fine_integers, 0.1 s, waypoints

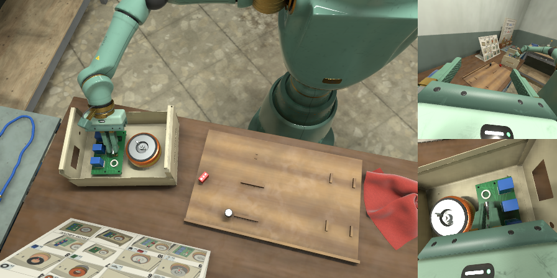R 451 -673 55, 55 6 -83, 9 -100 -1, 9. L 403 242 404, 49 -86 -13, -87 -48 -6, 110. Camera 755 -316 892, -39 -8 -92, -9 99 -4
45073,-67304,5541,-29705,-1302,-9022,873,40313,24235,40386,16780,-10529,15249,11000

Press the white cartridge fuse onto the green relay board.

45194,-67194,5657,-29761,-1183,-9062,0,40305,24252,40354,16710,-10633,15162,11000
